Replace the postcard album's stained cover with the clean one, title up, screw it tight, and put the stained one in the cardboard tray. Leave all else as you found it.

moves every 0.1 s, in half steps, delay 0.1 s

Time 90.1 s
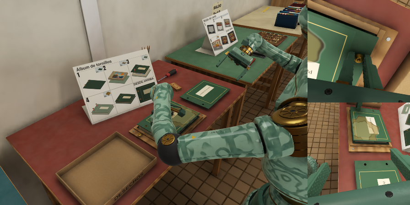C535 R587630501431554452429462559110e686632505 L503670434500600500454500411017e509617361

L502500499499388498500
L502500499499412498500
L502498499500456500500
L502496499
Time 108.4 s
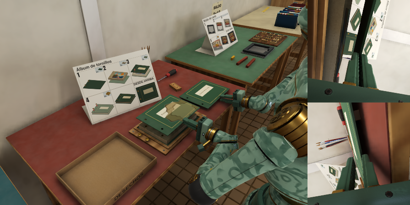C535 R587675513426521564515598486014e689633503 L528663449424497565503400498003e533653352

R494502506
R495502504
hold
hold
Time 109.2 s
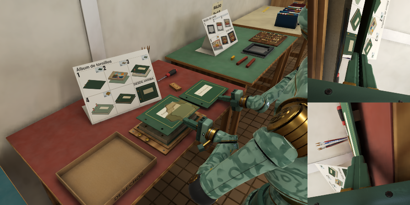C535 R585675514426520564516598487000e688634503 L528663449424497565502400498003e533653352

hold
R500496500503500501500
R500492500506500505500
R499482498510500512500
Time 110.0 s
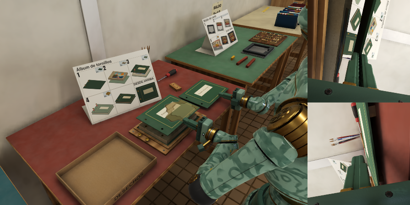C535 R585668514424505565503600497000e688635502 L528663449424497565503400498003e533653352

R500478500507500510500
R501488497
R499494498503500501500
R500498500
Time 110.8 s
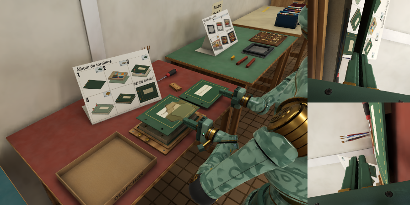C535 R585664514424496565497600503014e688635502 L528663449424497565502400498003e533652352

R518490498493500492500
R525490507490500486500
R527494521481500481500
R527496533477500474500
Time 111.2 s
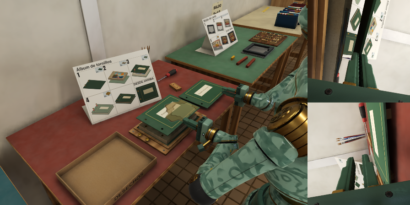C535 R589663515424506565504600496014e691631503 L528663449424497565503400498003e533652352

R526496538476500470500
R528498537474502470500
R528498537474502470500
R528498537474502470500
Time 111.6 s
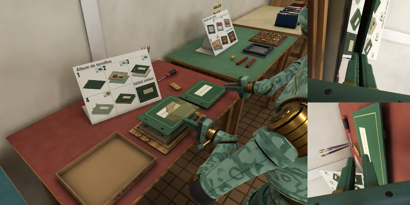C535 R595662522429534562525594478014e698617507 L528663449424497565503400498003e533652352

R530498535475500472500
R528496531475500474500
R522496525481500479500
R513498515488500487500
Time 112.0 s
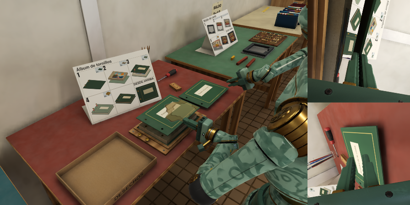C535 R600661530438557554543582463014e702605508 L528663449424497565503400498003e533652352

R506500506494500494500
hold
hold
R495504491505500503500
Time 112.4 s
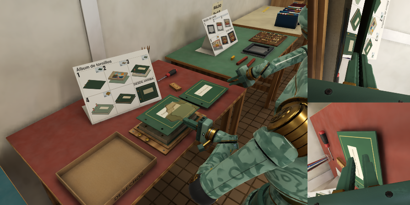C535 R601662531440562551547579460014e703603508 L528663449424497565502400498003e533652352

R490508480509500510500
R481516464514500517500
R472522450520500523500
R465524442523498528500
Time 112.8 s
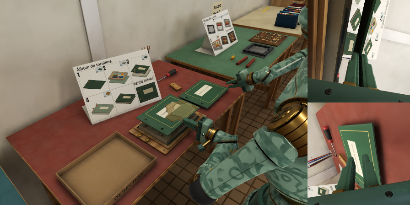C535 R598664526435552555540585466014e701607508 L528663449424497565502400498003e533652352

R465524442525498528500e466578492
R468526449522500525500
R469526461517500522500
R472526477513498515500
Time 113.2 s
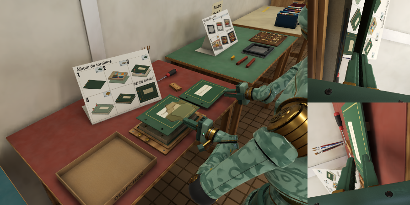C535 R591670515427530562522596481014e694623506 L528663449424497565502400498003e533653352

R476524491509498510500
R481518500
R485512505503500501500
R488506508
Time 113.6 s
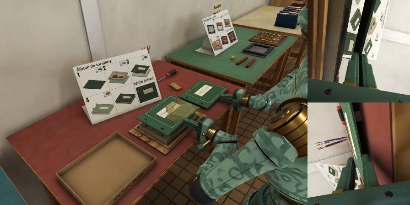C535 R586675513425521563516598486014e689632503 L528663449424497565502400498003e533653352

R490502507
R492500507
R495500504
hold
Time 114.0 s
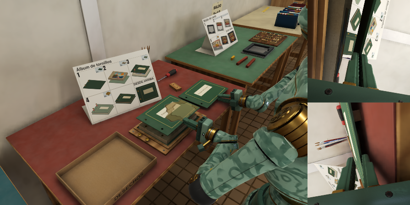C535 R584675515425521563516598487014e687633503 L528663449424497565502400498003e533653352

hold
R500500500500500500486
hold
hold
hold
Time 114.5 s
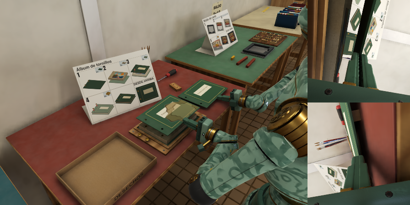C535 R584675515425521563516598487000e687634503 L528663449424497565502400498003e533653352

R502498499501500502500
R502496499501500504500
R500490500504500507500
R500480500510500512500
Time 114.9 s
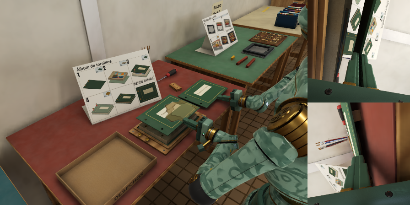C535 R584675515425519563514598487000e687634503 L528663449424497565502400498003e533653352

R499472498513500515500
R499462498516500518500
R499458498516500518500
R500466500513500515500
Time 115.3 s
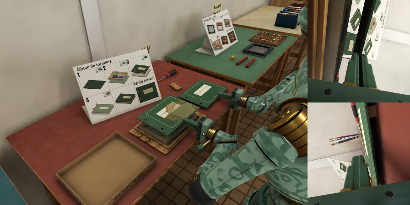C535 R584669515424504565503600497000e687635502 L528663449424497565502400498003e533653352

R500478500507500510500
R502488499
hold
hold
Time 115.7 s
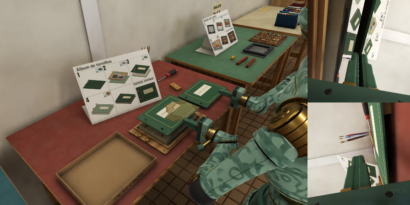C535 R584664515424497565497600502000e688635502 L528663449424497565502400498004e533653352

hold
R501504497499500496514
R503508495496500493500
R508514493490500488500e502486508
R512520490485500484500
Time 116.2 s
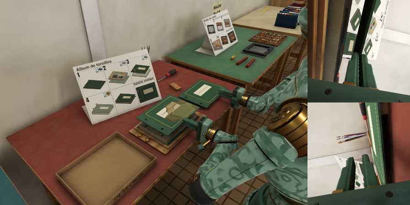C535 R584666514424501565501600499014e688635502 L528663449424497565502400498004e533653352

R510526491484500482500
R506530494486500483500
R502530499490500488500
R501526502493500492500
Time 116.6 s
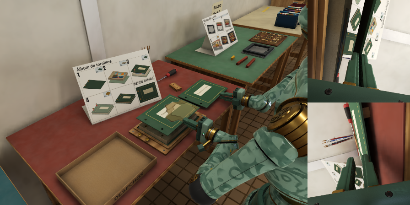C535 R586672513425517564513599489014e689633503 L528663449424497565502400498004e533652352

R498520501
R498512501
R500506500499500498500
R500500500
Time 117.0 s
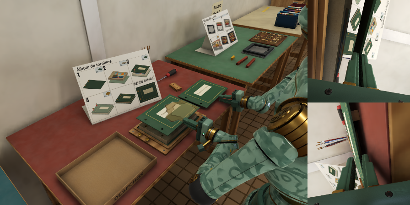C535 R586676513425520563515598487014e688634503 L528663449424497565502400498004e533652352

hold
hold
R500500500
R497500503
R493500504
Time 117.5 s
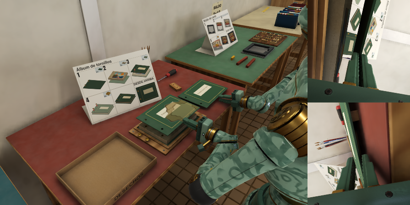C535 R585676514426521563516598487014e688634503 L528663449424497565502400498004e533652352

R492500507
R490502509
R490502509
R494502506
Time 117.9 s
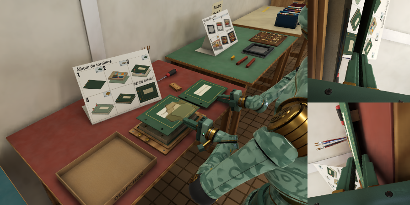C535 R583676515426521563516598487014e687634503 L528663449424497565502400498004e533652352

R497500503
hold
hold
R500500500500500500486
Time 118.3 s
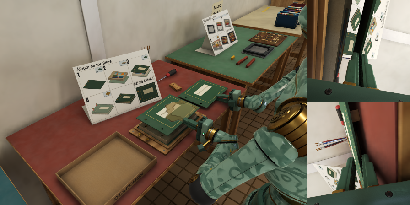C535 R583676516425521563516598487014e686634503 L528663449424497565502400498004e533652352

hold
hold
hold
R500500500500500500500
R500496500503500501500
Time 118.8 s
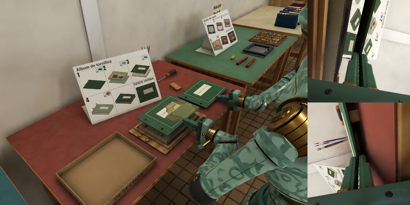C535 R583676516425520563516598487004e686634503 L528663449424497565502400498004e533652352

R499492498506500505500
R499482498509500510500
R499470498513500515500
R500462500516500518500
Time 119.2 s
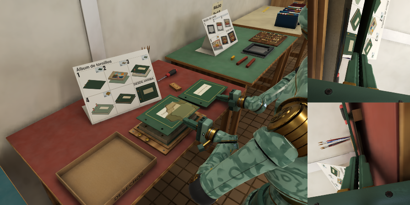C535 R583674516425515564511599490003e686635502 L528663449424497565502400498004e533652352

R500458500516500518500
R499464498513500515500
R500472500509500510500
R498482501
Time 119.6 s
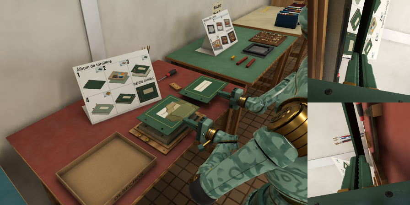C535 R583667516424500565500600500003e687636501 L528663449424497565503400498004e533652352

R496492501503498503500e495496506
R500498500e495498506
Re499500503
hold
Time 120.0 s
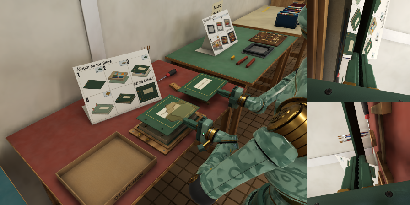C535 R582665516424497565498600502003e686636502 L528663449424497565502400498004e533653352

hold
L494490487
R500498500501500502500 L483482474e480482477
R499498498 L465474454500500500500e467468456
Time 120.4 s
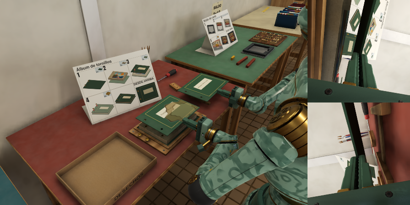C535 R583665516424497565498600502003e686636502 L527662448424497565502400498004e532652351

L450468440499500498500e461456437
L436472430e461446422
L429482428500500500500e464440419
L423492428497500499500e471434419
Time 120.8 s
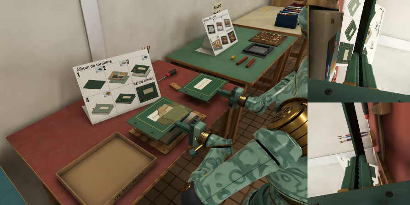C535 R582665516424497565497600502003e686636502 L515656435425499566501400499004e524643339

L421496428e478432423
L421498428497498499500
R502498499 L421500428497498499500
L419498429497498499500
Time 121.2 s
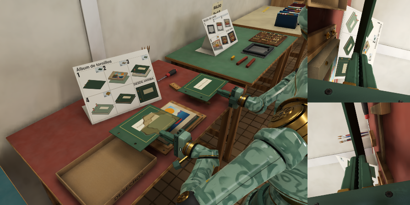C535 R582665516424497565497600502003e686636502 L499656419425502566498400502004e519629322

L419500429497500499500
L421500428499500496500
L421502428497498497500
L424504429494498495500
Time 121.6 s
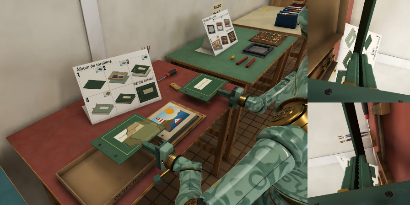C535 R582665516424497565497600502003e686636502 L481656404425506566496400503004e520615308

L427508433493500492500
L432512435490500486500
L438518442485498484500
L450526455481498481500
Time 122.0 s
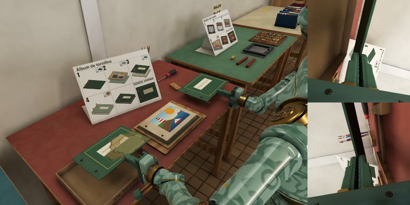C535 R582665516424497565497600502003e686636502 L466659390426517565487401511004e523605301

L465530469481498479500
L480532483478498475500
L492532494475500472510
L502536499474502470506
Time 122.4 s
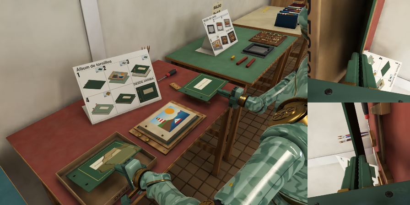C535 R583665516424497565497600502003e686636502 L459666384430539560471408525004e524602299

L503534501474502470500
L502532499474500470500
L502530499474500470509e482496522
L502530499475500472500e477492528
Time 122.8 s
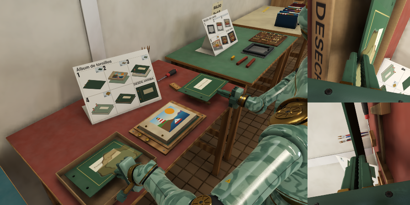C535 R582665516424497565497600502003e686636502 L459673384442563551452422541010e522601301

L502526499475500474500
L506518498480500477500
L510510497486500481500
L509504495490500488500
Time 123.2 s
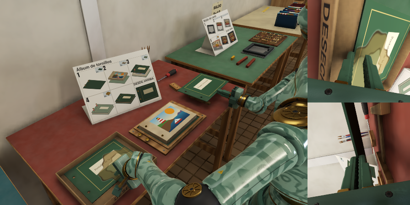C535 R582665516424497565497600502003e686636502 L459678384454579540440439552018e518600307

L506504494494500494500
L503502495497500497500
hold
hold
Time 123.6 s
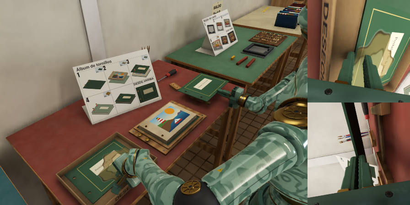C535 R583665516424497565497600502003e686636502 L460678384458583537438444555018e517600308

R495498489 L503498495
R487498477 L505494494
R476496457 L508484493
R468496439 L510474491
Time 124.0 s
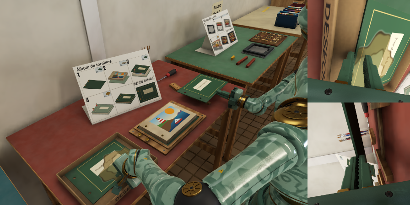C535 R581665513424497565498600502003e685637501 L461677383458583537438444555018e517600307

R463494428e459544475 L513462488
R458496425e452544473 L517450488
R456496426e450546467 L522440497497500499500
R457496428e448546462 L524438511496500495500
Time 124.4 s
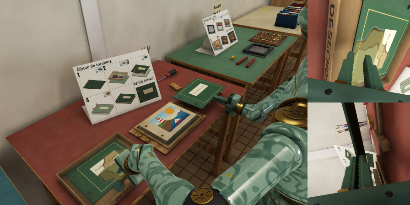C535 R572665498424497565497600502003e677646496 L464668381458583537438444555018e521597303

R453498429e443542459 L529446539493500492500
R447500431e438538456 L535458565490500486500
R442502434e436534455 L540466582487500485500
R443502436e435530453 L542470589485498484500
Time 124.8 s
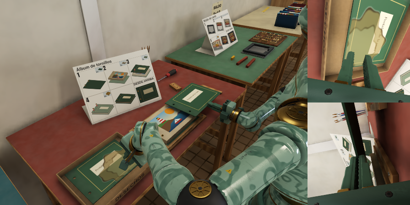C535 R562665483424497565498600502003e665656487 L471658390464588532434452557018e518595305

R444500436e437526451 L541476592484498482500
R444500436e438522448 L541484592484500482500
R443502436e438516448 L543492591483500480500
R444502436503498501500e437512446 L544498593483500480500
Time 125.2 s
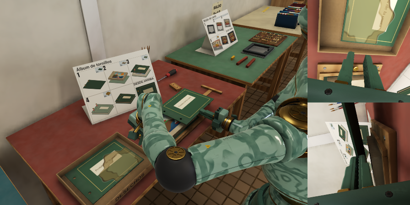C535 R549666469424497565498600502003e652661477 L479654410476595521428468562018e508594325

R448500439e442508447 L544500595483500480500
R451500444e447504450 L544500593481500481500
R464498457e459500462 L542498589483500480500
R477498474e474498477 L540498582486500481500
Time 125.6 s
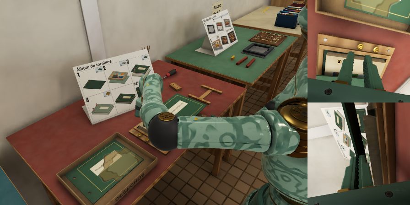C535 R538666457424496565497600503003e639663465 L488654430491599507424488564018e504591351

R490500486e488498489 L530500562490500486500
Re494500495 L521500540493500492500
L510500518
hold
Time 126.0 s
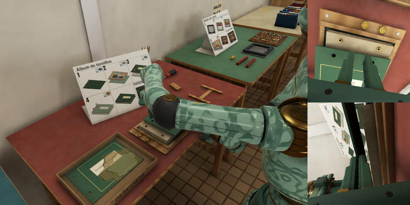C535 R536667454424497565498600502003e636663462 L494654442500600500424500565018e507591370

hold
L501498497
R502498499501502502500
hold
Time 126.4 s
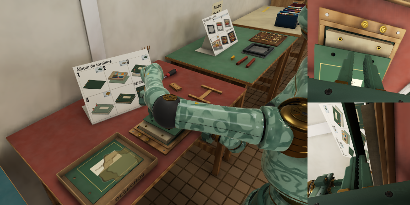C535 R536666454424497565498600502003e636663462 L494654442500600500424500565018e507591371

hold
R497498497
R491498492
R483500486501500502500
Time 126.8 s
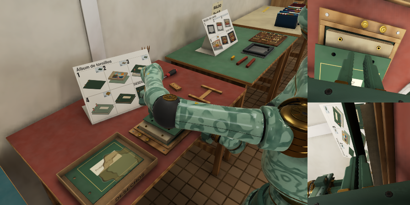C535 R535666454424496565497600502003e635663461 L494654442500600500424500565018e507591371

R477502480499502504500
R476502476
R478504477
R483504484501500502500
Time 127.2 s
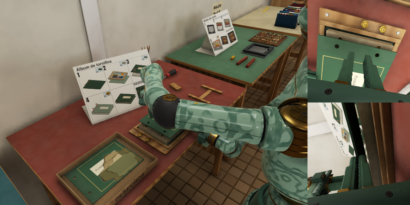C535 R530667450425496566496600502003e631663456 L494654442500600500424500565018e507591371

R491504490
R496504495
R499504498
hold
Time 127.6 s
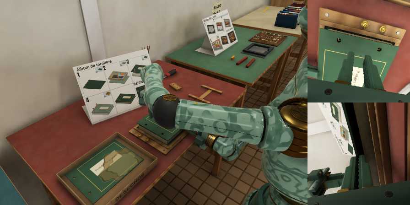C535 R528669448425495566495600501003e628662453 L494654442500600500424500565018e507591371

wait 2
R503498501
R503500501501502502500
R502504499
R502504499
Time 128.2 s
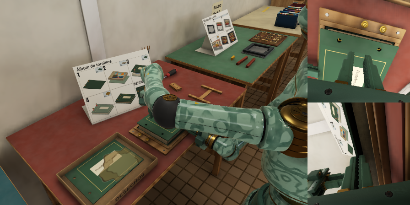C535 R528669448426495567495600501003e628662453 L494654442500600500424500565018e507591371

R502504499
R500504500
hold
hold
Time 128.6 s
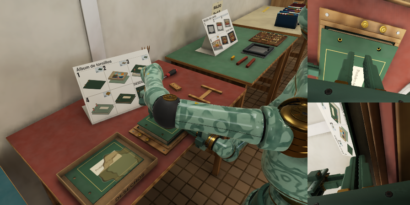C535 R528670448426495567494600501003e628662452 L494654442500600500424500565018e507591371

hold
R502498499500500500500
hold
hold
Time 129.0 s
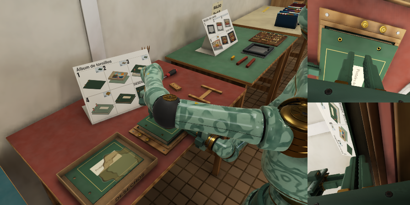C535 R528671448426496567495600501003e628662452 L494654442500600500424500565018e507591371

hold
R500496500500500500500
hold
hold
R502500499502500499500
